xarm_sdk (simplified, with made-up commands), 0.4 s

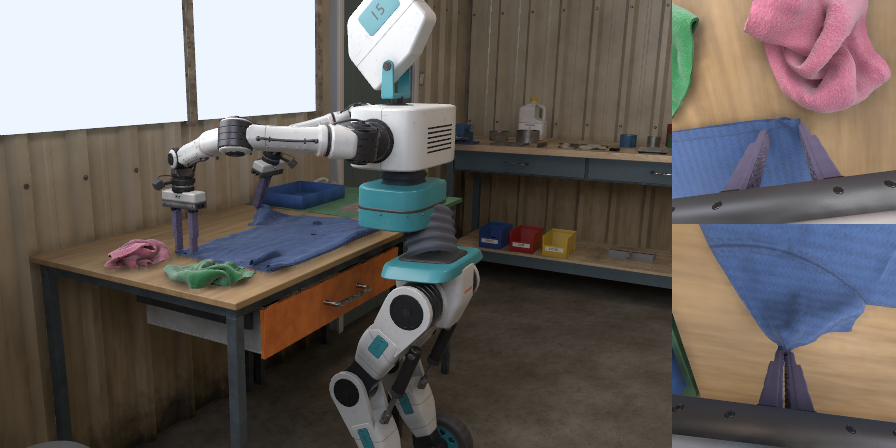R 689 -145 861, 37 -1 -93, 0 100 -1, 4. L 566 347 821, 0 0 -100, 100 0 0, 46. Base. Camera -779 1701 1303, 51 -83 -22, -85 -52 0
right.set_servo_cartesian([688.8, -145.2, 861.0, -179.5, 21.4, -179.6])
right.set_gripper_position(27)
left.set_servo_cartesian([565.7, 346.6, 821.3, -179.8, 0.0, 90.1])
left.set_gripper_position(305)
base.move(0.0, 0.0, 0.0)

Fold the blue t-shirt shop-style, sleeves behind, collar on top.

right.set_servo_cartesian([688.7, -145.3, 860.9, -179.5, 21.4, -179.6])
right.set_gripper_position(42)
left.set_servo_cartesian([565.3, 347.2, 817.1, -179.9, 0.0, 90.1])
